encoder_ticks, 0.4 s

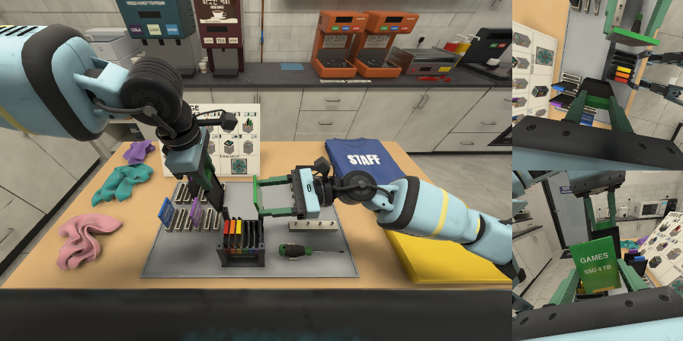R joints 64 50 -70 119 -53 28 -73, 371 -17 230, 1 98 -18, 99 2 16, 69. L joints 129 38 -105 120 -77 72 -10, 393 112 280, 13 -13 -98, -99 -2 -13, 39. Torso joints 500. Base. Head 0 46. Camera 117 0 586, 69 0 -72, 0 -100 0
2776,2616,1251,3405,1441,2364,1216,69,3510,2475,848,3413,1171,2867,1934,39,500,0,0,2048,2049,2572

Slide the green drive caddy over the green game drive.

2772,2613,1250,3402,1442,2365,1213,60,3518,2375,870,3442,1151,2824,2072,30,502,0,0,2048,2050,2571
